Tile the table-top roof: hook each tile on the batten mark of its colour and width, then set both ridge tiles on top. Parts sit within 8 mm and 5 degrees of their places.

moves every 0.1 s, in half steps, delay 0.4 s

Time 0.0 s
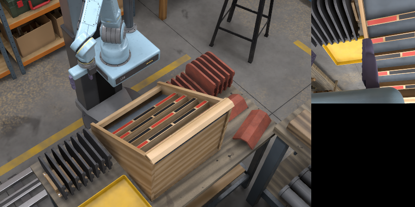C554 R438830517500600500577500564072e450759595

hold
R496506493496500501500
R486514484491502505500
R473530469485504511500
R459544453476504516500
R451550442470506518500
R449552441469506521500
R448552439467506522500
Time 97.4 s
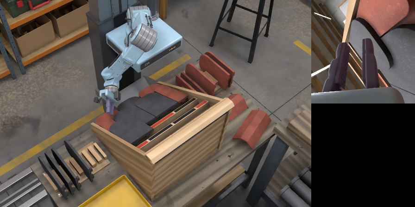C554 R453891514504525403542587525020e491808556

R423514503519492468500e423520504
R423514503519492468500e424524506
R426512499519494468500e423526509
R433512489518494466500e427528509
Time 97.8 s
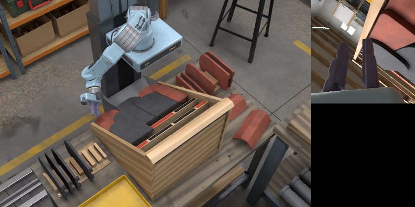C554 R436894514517536408560570538020e473809556

R439512474518494466500e432534510
R448512458517494469500e439540508
R456510445517494469500e443546506
R464510430516494467500e447554505
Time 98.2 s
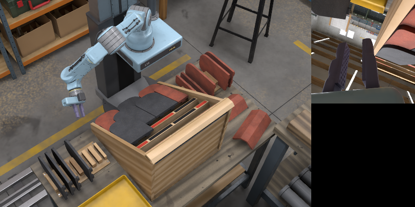C554 R420897514531543415572548551020e457813557

R472510423515494470500
R484506432513496477500
R490504451509498484500
R497500472503500491500
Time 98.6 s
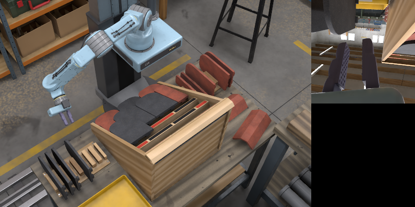C554 R408900505546545423577522559020e443822558

hold
hold
hold
hold
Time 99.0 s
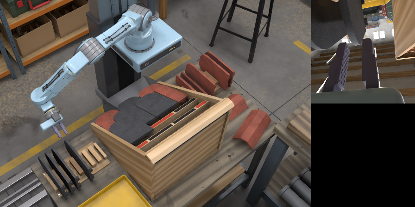C554 R404901491557543430577502564020e434833559

R500500500
R500502500
hold
R499502498
hold
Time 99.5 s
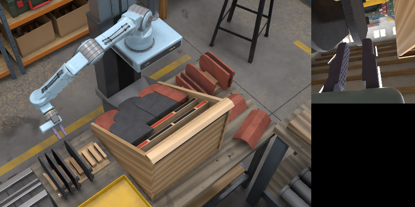C554 R404901490557542430577500563020e433835559

hold
hold
R511506488
R523514473
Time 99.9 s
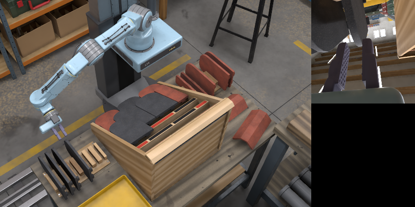C554 R404902489557542430577500563020e433835559

R536524456
R539530447
R537528452
R528520465501502502500
R510508480
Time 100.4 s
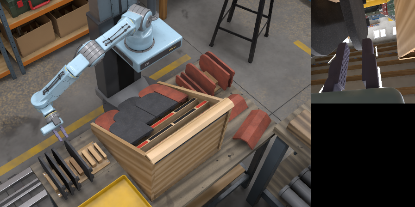C554 R406903487557542430577500563020e435836558

R501502489
R493500498
hold
hold
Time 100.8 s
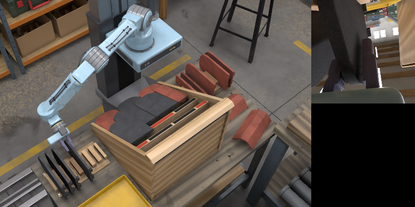C554 R414908477557542430578500563020e439842554

R500500500500500500480
hold
hold
hold
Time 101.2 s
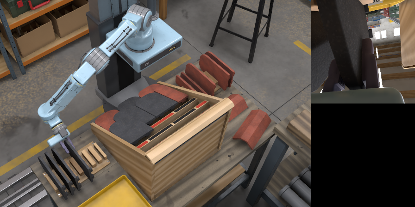C554 R414909476557543429578501563020e439843554

hold
hold
hold
hold
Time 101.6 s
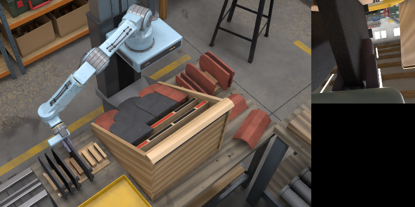C554 R414909476557543430578500563011e439843554

R500482500
R500460500
R502430499
R501414502494500502500e516442505
R508420504486500509500
R518438503480502515500
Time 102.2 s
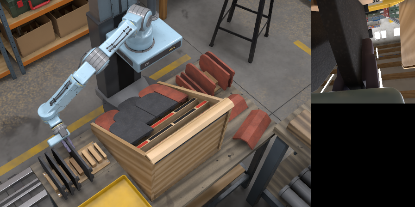C554 R413908476557543430578500563010e439842554

R522454503475502521500
R522460503474502523500
R522464503473502526500
R525466504473502526500
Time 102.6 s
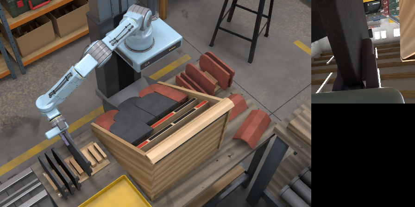C554 R415891477554543427578508562010e446828555

R523468505473504526500
R520468504473504526500
R520472504472502524500e535482499
R520476504470502525500e531488498
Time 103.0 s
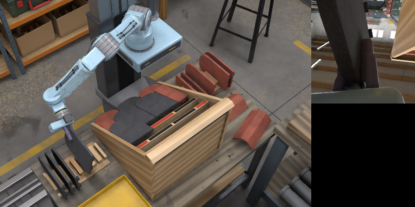C554 R419884477546538420576530558010e453820555

R518480504473502526500
R518480504473502526500
R518482504473502526500
R518484504472504524500
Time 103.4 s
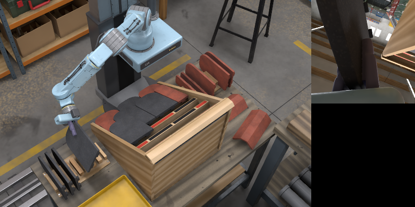C554 R424878478537530412569555547010e462814555

R517484507470504525500
R517484507471502527500
R518482504473502526500
R520480504473504526500
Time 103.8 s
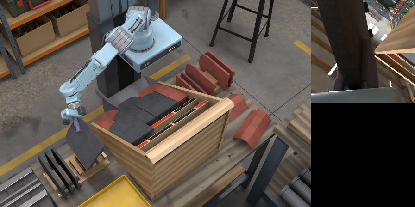C554 R428874479529518406555578531010e468811555

R524480503473504526500e518502496
R530478501473502526500
R540474495472502524500
R546468491474502523500
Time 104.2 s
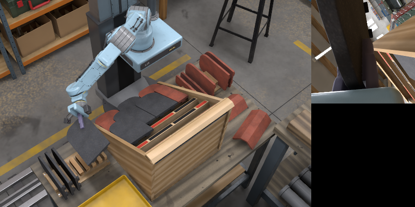C554 R431871481525505403541590515010e470811555

R543472490479502520500
R533480491485502511500
R516490497
R504494499496500501500
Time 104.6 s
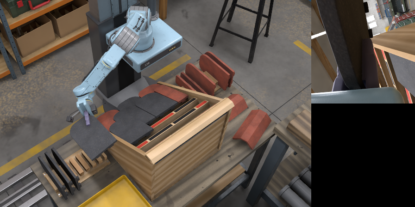C554 R439866480522489403520598494010e476810555

hold
R500496500496500499500
hold
R500498500
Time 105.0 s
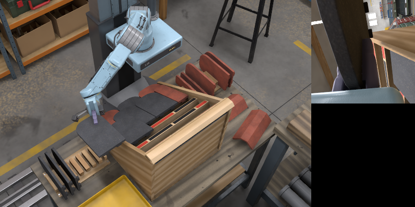C554 R445863479523484404512598486010e479809555

B500501500
B500505500
B500513500
B500522500
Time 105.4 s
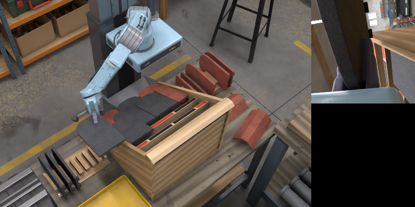C554 R445863479523483404512598485010e478809555

B501532500
B501540500
B500547500
B501553500
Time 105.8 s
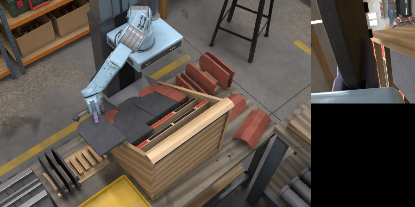C554 R446863480523483404512598485010e480809556

B502559500
B501563501
B501565501
B501566500
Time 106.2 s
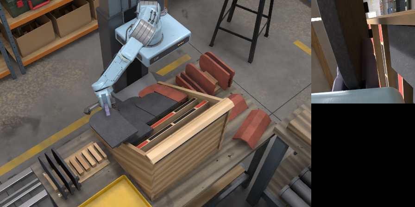C554 R459863491523483404512598485010e493809567

B501568500
B501567500
B501563500
B502560500
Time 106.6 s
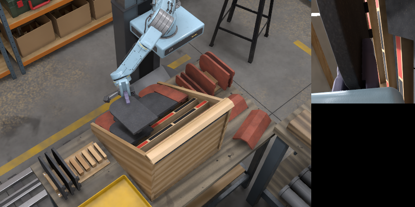C554 R483863510523483404512598485010e520809588

B501555500
B500549500
B501542500
B501535501
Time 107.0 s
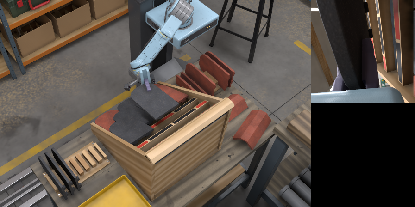C554 R503863526523483404512598485010e536809601

B501525501
B500517500
hold
hold
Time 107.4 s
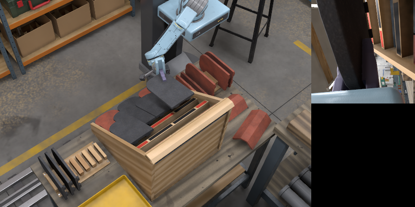C554 R520863540523483404512598485010e553809615

hold
hold
hold
hold
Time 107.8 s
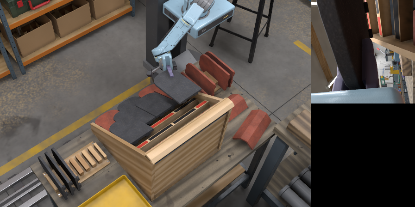C554 R526863545523483404512598485010e560809620

hold
R499514498
R499532492
R502552487
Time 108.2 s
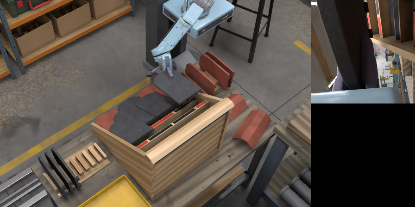C554 R526863544523483404512598485010e559809620

R505560484
R503554489
R501538497
R497520505
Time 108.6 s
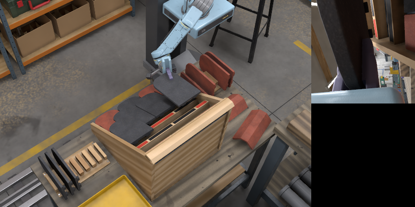C554 R526869543523483404512598485010e558814618

R496512508
R497506505
hold
hold
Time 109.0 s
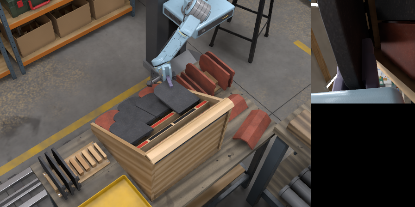C554 R526879542523483404512598485010e556822615

hold
R499500503502500499510
R499500503502500499509
hold
hold
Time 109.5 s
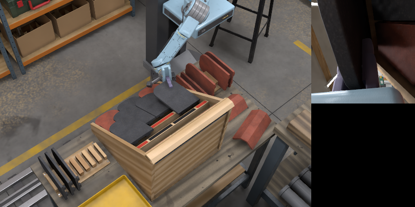C554 R526880542523482404512598484010e555822615

R494506506503500503500
R486518515508500506500
R480532523511500509500
R474540530514502510500
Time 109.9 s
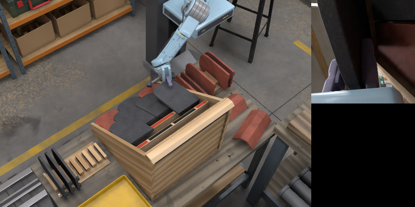C554 R526880542523482404512598485020e555822615

R473542532516500511500
R472542535514500510500e496520493
R476536535511500507500
R485524532507500502500
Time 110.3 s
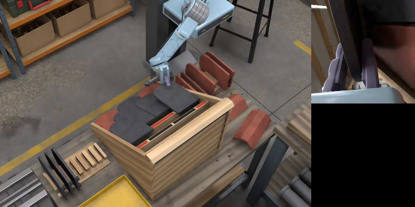C554 R523885546523489403508599490020e554823614

R505504534509502495500
R539482535515504487500
R564466540521504480500
R571464544526506477500
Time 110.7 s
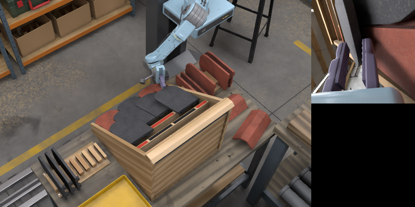C554 R517893553523499403501600500020e552827613

R567470543528506476500
R562478540528506476500e568440532
R548488537528506476500
R542496532528506476500
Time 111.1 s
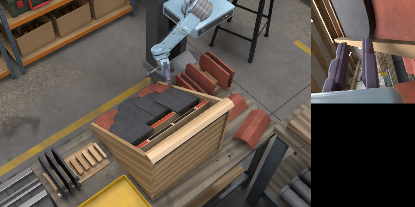C554 R528888562520511403515598514020e562814617

R535500530527506474500
R533504529527506474500
R531506530530506475500
R532508527530504475500
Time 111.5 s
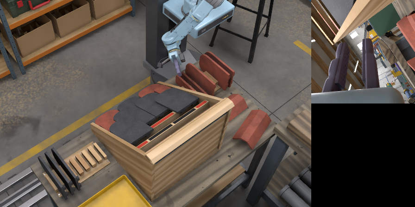C554 R539885571519528406533589533020e574803624

R531508530528506476500e520474523
R531506530528506476500e518476523
R533506529528506476500
R529506530528506476500
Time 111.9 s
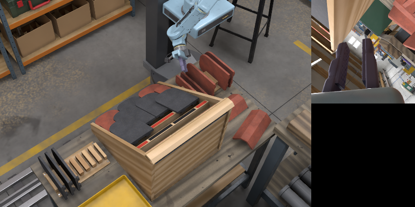C554 R545886577521542412548574547020e577797629

R526508534528504476500
R521512537528504476500
R512516542528506476500
R506520549530506475500
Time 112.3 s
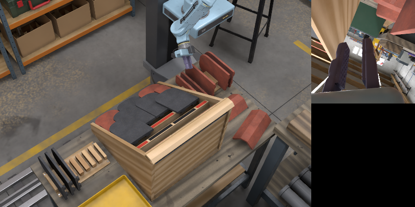C554 R552887583526555421562553557020e581791634

R497522554528506476500e472500499
R488526559528506476500e465506491
R486524553525504479500e462510487
R487518536518502484500
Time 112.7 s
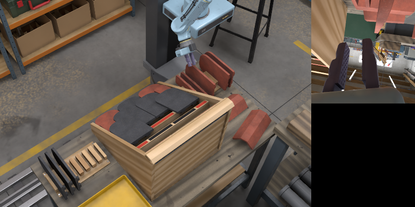C554 R556891593536566434573525564020e577787638

R494512521509502491500
R497506509
R499500503502500499500
hold
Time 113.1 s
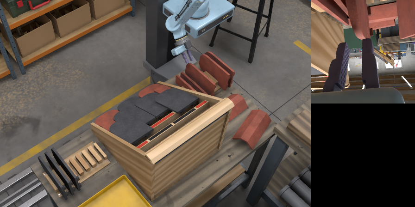C554 R553895603543570444577503563020e571788636

R500500500
R504508494
R512518485
R522534472
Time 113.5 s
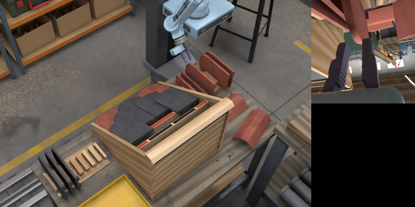C554 R553896605545571446578499563020e568788635

R531546460499500503500
R532550458
R527540466e525538473
R514524478
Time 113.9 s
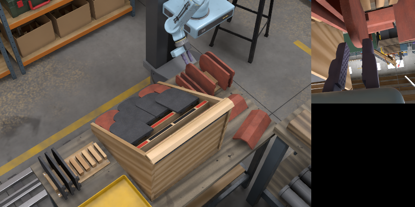C554 R555900602545571446578499563020e570792632

R501510489
R494502496
hold
hold
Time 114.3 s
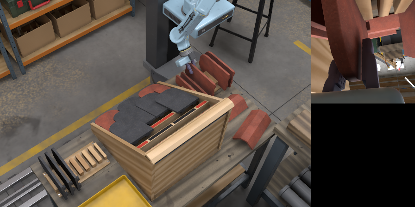C554 R560908595544571445578500563020e574798627

R500500500500500500480
hold
hold
hold
hold
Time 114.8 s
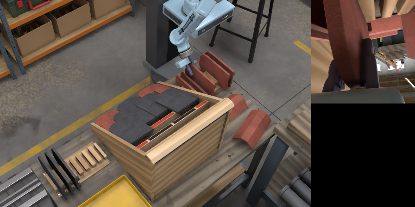C554 R560909594544571445578500563020e574800626

hold
hold
hold
hold
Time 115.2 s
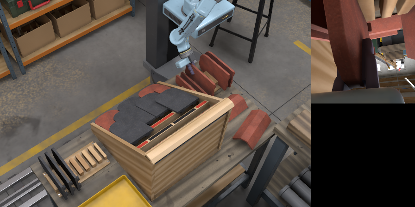C554 R560909594544571445578500563010e574800626

hold
R499500498
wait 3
R497482499
R497462499
R497436499498500501500
R490416501494500502500e506436557
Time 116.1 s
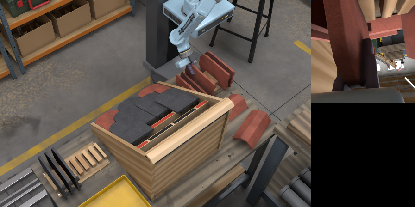C554 R560909594544571446578500563010e574800626

R466412507488500508500
R446418514482502515500
R425428516477504518500
R417434517473502522500
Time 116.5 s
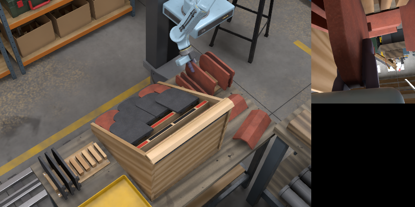C554 R560902594544573447577499563011e575793631

R413440512474502523500e477476527
R415444505473504526500e479484520
R421452491473504526500e478494509
R425462477472504524500
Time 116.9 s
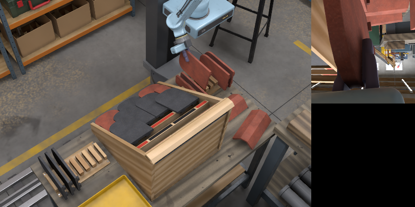C554 R549885596535570438577515561010e573781644

R432474460474504523500
R437482445473504526500
R443492430473502526500e486540452
R446500419473502526500e487552443
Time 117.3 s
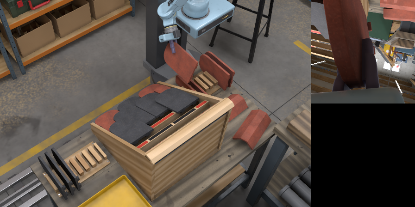C554 R531873597521563425573540555010e568777648

R450504413473504526500
R451502415472504524500
R453504415472502524500
R449504411473504526500e480568448
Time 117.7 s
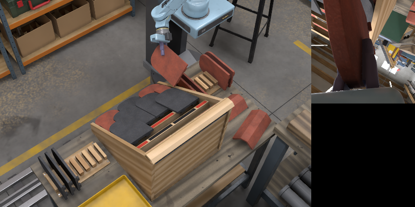C554 R515870583507548413563566542010e564786638

R452504413473504526500e483572449
R457504415472502524500e478574454
R460504412473502526500
R470502409473504526500
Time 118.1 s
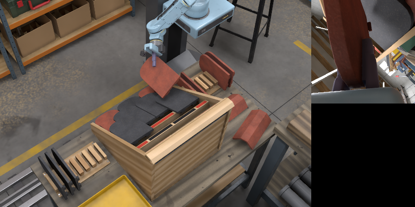C554 R506871566499534406552581528010e561795630

R485498406470504525500
R503498406472502524500
R522498408474502523500
R534500419477502520500
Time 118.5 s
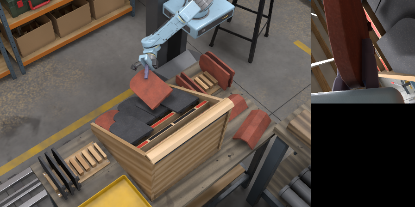C554 R496872545491512401532594509010e557815618

R534510442485500511500
R523518467491500505500
R511512488
hold
